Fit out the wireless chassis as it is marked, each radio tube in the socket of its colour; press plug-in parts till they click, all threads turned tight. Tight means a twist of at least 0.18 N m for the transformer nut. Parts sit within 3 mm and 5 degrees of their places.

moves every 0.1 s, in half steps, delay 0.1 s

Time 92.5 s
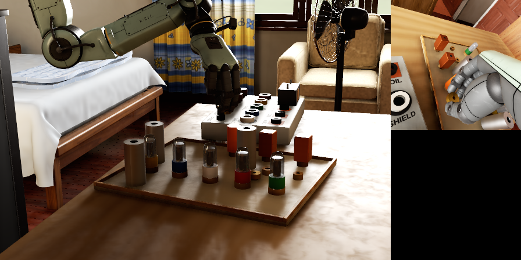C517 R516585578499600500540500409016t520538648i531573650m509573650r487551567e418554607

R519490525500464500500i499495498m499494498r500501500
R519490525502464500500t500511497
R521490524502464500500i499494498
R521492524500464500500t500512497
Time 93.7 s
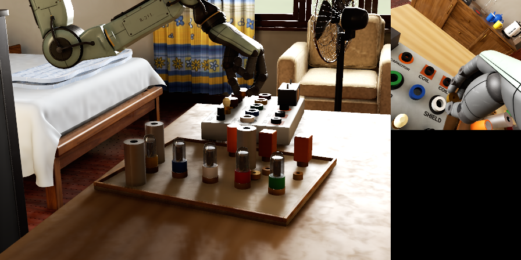C517 R529580595500600499595500469016t520538648i531573650m508572650r487552567e419554606

R519494525500466500500
R519498525500466500500
R521498524502464500500
R521496524502464500500
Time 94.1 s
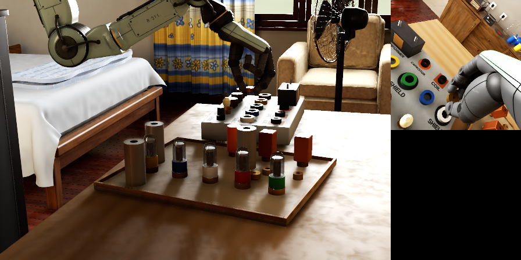C517 R534579600500600499600500496016t520538648i531573650m508572650r487552567e424553605

R519496525502464500500
R519496525502464498500
R519496525500466498500
R519496525500466500500
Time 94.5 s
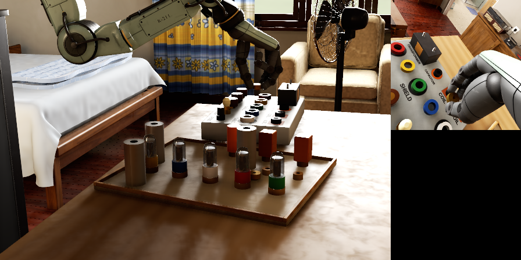C517 R538579606501600500597500525016t520538648i531573650m508572650r487552567e430551604

R520498527502464502500
R521496524502464500500
R521496524500464500500
R519498525500464500500
